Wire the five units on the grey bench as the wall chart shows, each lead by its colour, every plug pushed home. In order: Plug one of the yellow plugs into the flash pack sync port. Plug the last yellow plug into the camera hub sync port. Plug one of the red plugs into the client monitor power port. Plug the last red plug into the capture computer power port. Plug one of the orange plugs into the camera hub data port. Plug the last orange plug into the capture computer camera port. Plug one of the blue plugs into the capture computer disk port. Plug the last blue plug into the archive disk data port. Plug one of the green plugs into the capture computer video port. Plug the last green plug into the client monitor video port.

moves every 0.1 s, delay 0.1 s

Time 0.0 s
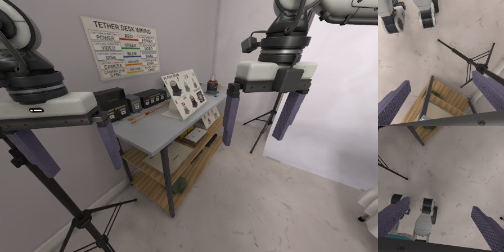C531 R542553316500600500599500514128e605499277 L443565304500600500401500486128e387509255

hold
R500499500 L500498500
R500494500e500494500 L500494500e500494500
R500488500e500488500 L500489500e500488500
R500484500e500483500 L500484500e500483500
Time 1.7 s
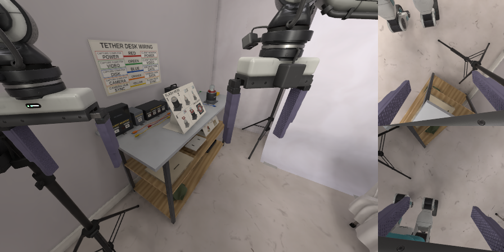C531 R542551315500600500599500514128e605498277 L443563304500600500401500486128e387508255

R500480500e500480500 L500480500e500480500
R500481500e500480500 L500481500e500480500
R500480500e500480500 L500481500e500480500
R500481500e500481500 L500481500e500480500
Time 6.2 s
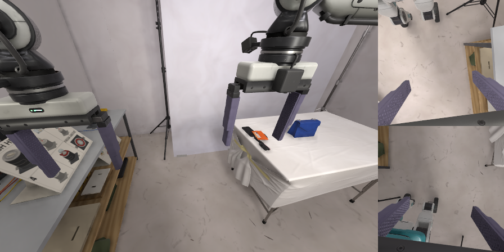C531 R542553316500600500599500514128e605499280 L443565304500600500401500486128e386509259

B563500501
B566500500
B567500500
B569500501
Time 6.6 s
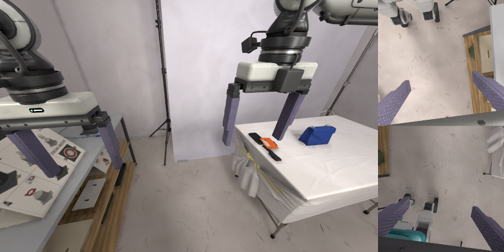C531 R542553316500600500599500514128e605499280 L443565304500600500401500486128e386509259

B571500502
B571500501
B571500501
B570500501
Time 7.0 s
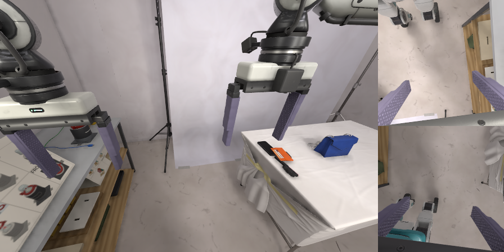C531 R542553316500600500599500514128e605499281 L443565304500600500401500486128e386509259

B568500501
B566500501
B563500501
B559500501
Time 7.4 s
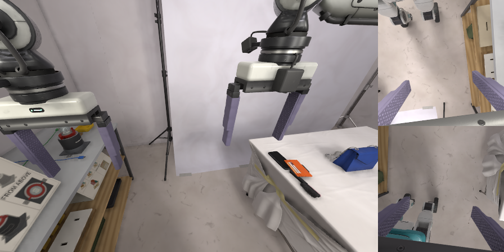C531 R542553316500600500599500514128e605499280 L443565304500600500401500486128e386509259

B555500500
B551500500
B546500501
B540500501
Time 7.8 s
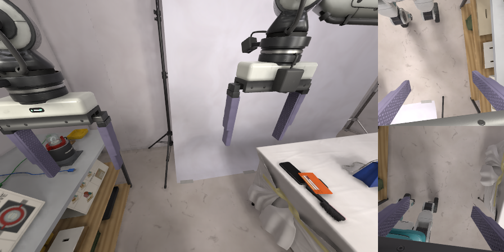C531 R542553316500600500599500514128e605499279 L443565304500600500401500486128e386509258

B534500500
B527500500
B521500501
B514500501
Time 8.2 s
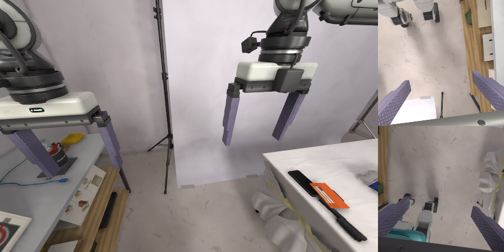C531 R542553315500600500599500514128e605499277 L443565304500600500401500486128e386509256

B508500500
B504500502
B507500509
B515501519
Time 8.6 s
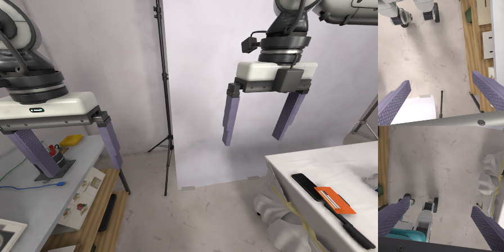C531 R542553316500600500599500514128e605499278 L443565304500600500401500486128e386509256

B525501529
R498501503 L498501502 B533501538
B539501547
B545502555
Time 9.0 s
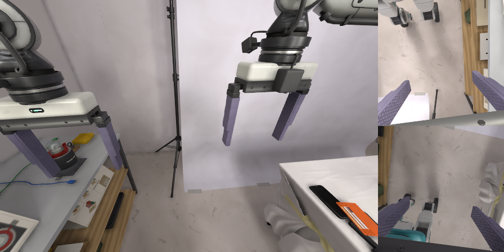C531 R542553316500600500599500514128e603499281 L442565304500600500401500486128e385509255

R499500500 B551503561
B556504567
L499501501 B559504572
B562504576
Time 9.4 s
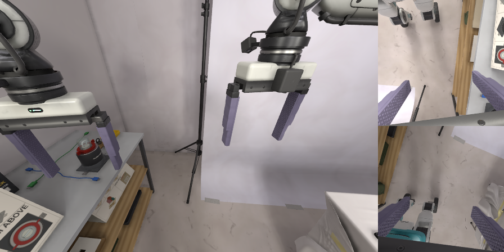C531 R542553316500600500599500514128e605499277 L442564304500600500401500486128e386509255

R499500500 L499500499 B564505578
B565505579
B564505579
B563504577
